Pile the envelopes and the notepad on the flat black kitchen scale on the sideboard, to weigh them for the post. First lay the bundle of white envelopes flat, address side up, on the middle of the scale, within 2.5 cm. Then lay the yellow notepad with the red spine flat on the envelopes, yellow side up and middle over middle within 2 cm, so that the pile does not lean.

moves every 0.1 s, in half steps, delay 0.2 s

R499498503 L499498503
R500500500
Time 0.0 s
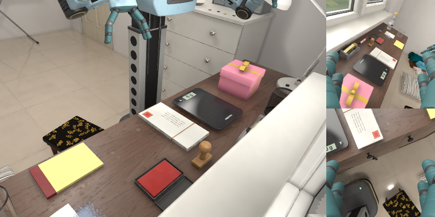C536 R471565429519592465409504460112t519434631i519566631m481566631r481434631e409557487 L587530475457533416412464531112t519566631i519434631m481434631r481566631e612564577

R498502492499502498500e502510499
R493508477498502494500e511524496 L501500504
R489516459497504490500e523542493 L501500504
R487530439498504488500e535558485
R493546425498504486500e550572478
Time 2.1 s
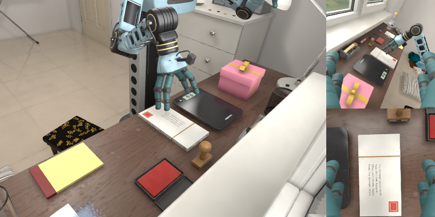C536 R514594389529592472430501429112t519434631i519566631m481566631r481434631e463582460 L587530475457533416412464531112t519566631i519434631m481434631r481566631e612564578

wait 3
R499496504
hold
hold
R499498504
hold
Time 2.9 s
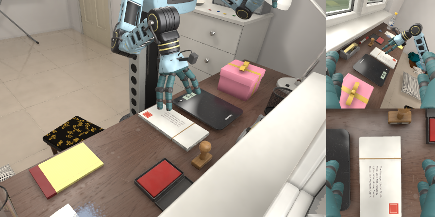C536 R514594389529591472430500429112t519434631i519566631m481566631r481434631e463583461 L587530475457533416412464531112t519566631i519434631m481434631r481566631e612564578

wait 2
R499498503t500495498i500505498m500505498r500495498
Rt500485493i500515493m500515493r500485493
Rt500477486i500523486m500523486r500477486
Rt500478484i500523484m500523484r500477484
Rt500485488i500516487m500516487r500484487
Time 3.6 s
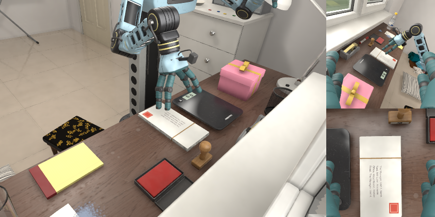C536 R514594389529591472430500429112t519420625i519578626m481578626r481422626e463583461 L587530475457533416412464531112t519566631i519434631m481434631r481566631e612564578

Rt500493494i500509492m500509492
hold
hold
R499512503t500507505i500493505m500493505r500507505
R499528503t500513509i500487509m500487509r500513509
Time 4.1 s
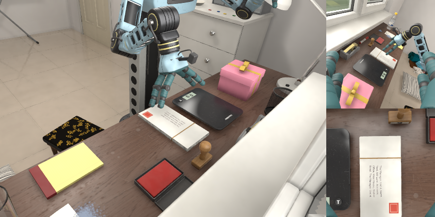C536 R514594389529591472430500429112t519406613i519592615m481592615r481408615e463583461 L587530475457533416412464531112t519566631i519434631m481434631r481566631e612564578

R499548503t500512507i500487508m500487508r500513508
R499562503t500512507i500488507m500488507r500511507
R499572504t500511507i500491506m500491506r500509506
R499576504498498501500t500505504i500494504m500494504r500507504
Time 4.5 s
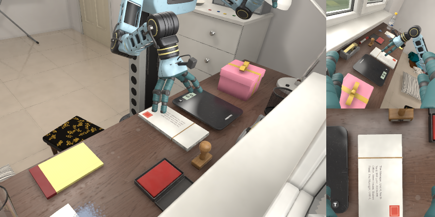C536 R514600389529591472430500429112t519419622i519580623m481580623r481421623e463584463 L587530475457533416412464531112t519566631i519434631m481434631r481566631e612564578

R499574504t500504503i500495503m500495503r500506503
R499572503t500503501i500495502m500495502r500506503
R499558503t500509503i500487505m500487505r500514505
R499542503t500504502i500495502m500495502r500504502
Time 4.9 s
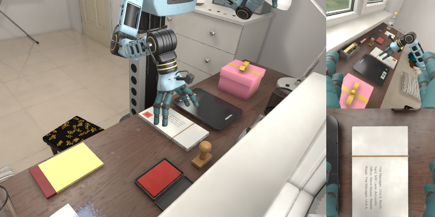C536 R514611389529591472431500428112t519426627i519573627m481573627r481428627e462587466 L587530475457533416412464531112t519566631i519434631m481434631r481566631e612563578

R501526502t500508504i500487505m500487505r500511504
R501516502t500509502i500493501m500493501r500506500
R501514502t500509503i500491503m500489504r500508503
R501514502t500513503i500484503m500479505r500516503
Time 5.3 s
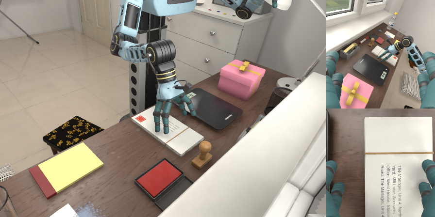C536 R514617389529591471431499428112t519434630i519563631m481567630r481437631e461588469 L587530475457533416412464531112t519566631i519434631m481434631r481566631e612563578

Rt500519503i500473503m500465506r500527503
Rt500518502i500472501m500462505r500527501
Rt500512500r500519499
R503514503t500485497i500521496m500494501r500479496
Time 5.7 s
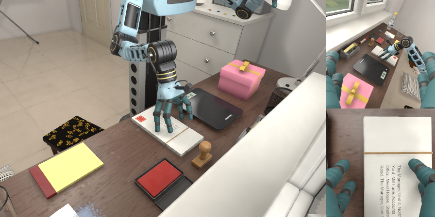C536 R514617389527591469431496428074t519453634i519543635m481565630r481458635e461588469 L587530475457533416412464531112t519566631i519434631m481434631r481566631e612564578

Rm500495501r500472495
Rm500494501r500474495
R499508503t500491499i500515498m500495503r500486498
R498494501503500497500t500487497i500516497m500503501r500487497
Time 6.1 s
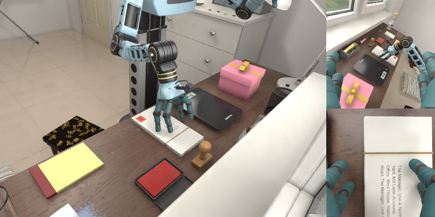C536 R514617389527591469431496428092t519444632i519552633m481565629r481445632e461588469 L588530475457533416412464531112t519566631i519434631m481434631r481566631e612564578

R496476501500498500500i500513497m500504501
R497462499498498501500m500504500
R500452500m500504499
R504456505m500502499
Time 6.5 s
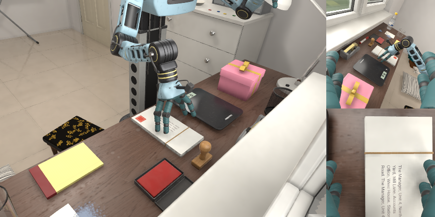C536 R514616389526592470431496428112t519431629i519569630m481568630r481431629e461588469 L587530475457533416412464531112t519566631i519434631m481434631r481566631e612564578

R506466506
R506480505
hold
hold
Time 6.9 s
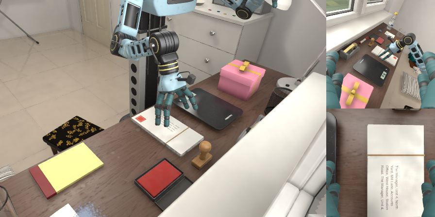C536 R515610389527591469431495427112t519429629i519571629m481571629r481429628e461587467 L587530475457533416412464531112t519566631i519434631m481434631r481566631e612563578

hold
hold
R489500491502502499500t500496497i500504497m500504497r500496497
R477506480503502497500
R468524470505502496500
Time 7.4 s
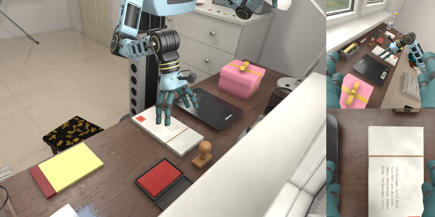C536 R515609389527591469431496427112t519429628i519571628m481572628r481428628e462587467 L587530475457533416412464531112t519566631i519434631m481434631r481566631e612563578

R465542469505502494500t500498499i500502499
R474548477
R484544488501500497500t500505503i500495503m500494503r500504503
R492532496t500512505i500488505m500489505r500510505
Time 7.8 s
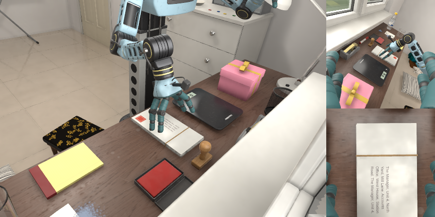C536 R511613385528591471431499428112t519425626i519575626m481575626r481425626e461586465 L587530475457533416412464531112t519566631i519434631m481434631r481566631e612563578

R498520501m500489505r500510505
Rt500509503i500490503m500491503r500511503
Rm500494502r500507502
Rt500506502i500491503m500490503r500510503
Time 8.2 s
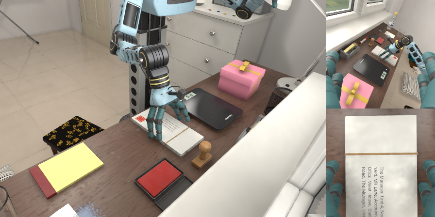C536 R509619383529591472431500428111t519437631i519564630m481565630r481435630e461587466 L587530475457533416412464531112t519566631i519434631m481434631r481566631e612563578

Rt500512503i500482504m500480505r500519505
Rt500518503i500472504m500469505r500531505
Rt500516502i500474502m500467505r500532505
R501498502m500468504
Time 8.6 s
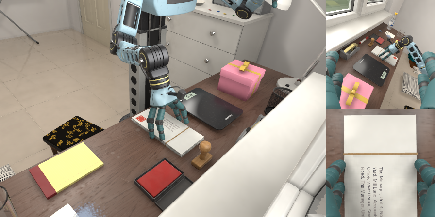C536 R509619383529591472431500428082t519449634i519547634m481563631r481437631e461587466 L587530475457533416412464531112t519566631i519434631m481434631r481566631e612563578

R501484502t500486497i500518496m500496500r500504500
R504466505502502499500i500526494r500505500
R514440512500508500500t500485497i500529493m500495500r500506500
R529422527500514500500t500495499i500511497m500493501r500508501
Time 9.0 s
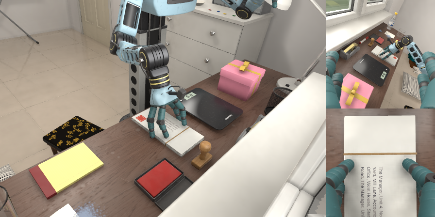C536 R510618384529591472431500428079t519450634i519545634m481563631r481436631e461587466 L587530475457533416412464531112t519566631i519434631m481434631r481566631e612564578

R555426548500526500500t500499499i500501500m500492501r500509501
R580440568500534500500i500496502m500491502r500509502e545510509
R596462581500542500500i500496501m500490502r500510502e556518518
R605478589500544500500m500489503r500510503e565520526
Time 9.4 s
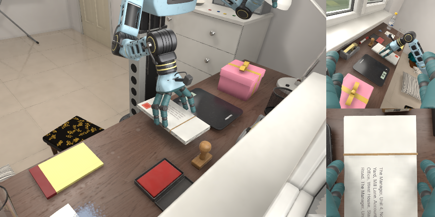C536 R514608388526591469425500434105t519441631i519562630m481564629r481437629e463586465 L587530475457533416412464531112t519566631i519434631m481434631r481566631e612563578

R608492592500546500500m500488503r500511503e573520532
R608502592499546498500m500487503r500512503
R600512586499542498500m500487503r500513503
R589518577499536498500m500486503r500514504
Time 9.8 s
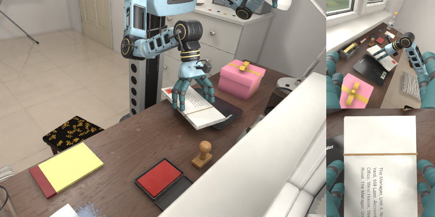C536 R532605403517591463410499457101t519441631i519559631m481563629r481437629e475590471 L587530475457533416412464531112t519566631i519434631m481434631r481566631e612563578

R569522560500524500500m500485503
R549524543500514500500m500484504r500515504
R527518525m500484504r500516504
R512510513m500483504r500517504
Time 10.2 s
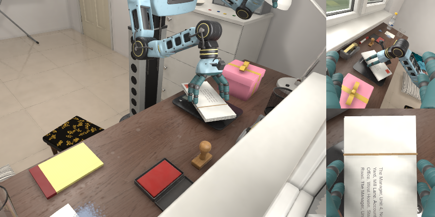C536 R544607412511591461404500472101t519441631i519559631m481563629r481437630e483592475 L587530475457533416412464531112t519566631i519434631m481434631r481566631e612563578

Rm500482504r500518504
Rm500481504r500519504
hold
Rm500480504r500520504
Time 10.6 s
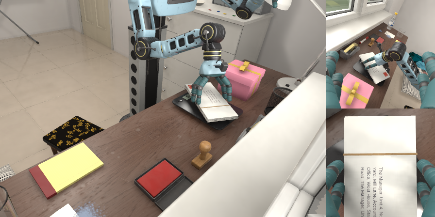C536 R546609414511591460404500473101t519441631i519559631m481563630r481437630e485592477 L587530475457533416412464531112t519566631i519434631m481434631r481566631e612563578

R499500503m500479504r500521504
R497508503r500522504
R497518503m500478504r500523504
R497522503m500477504
R496522501r500524504
R496516501m500476504r500525504
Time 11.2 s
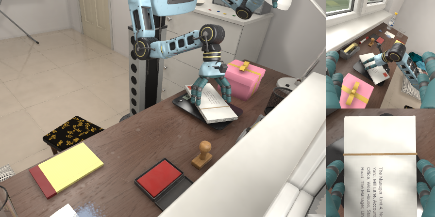C536 R546611414511591461404500473101t519441631i519559631m481563630r481437630e484592478 L587530475457533416412464531112t519566631i519434631m481434631r481566631e612564578

Rt500494500i500506500m500481506r500520506
R499502503t500483494i500517494m500495503r500506503
R499496503i500516494m500497502r500503502
R499494503m500499501r500501501
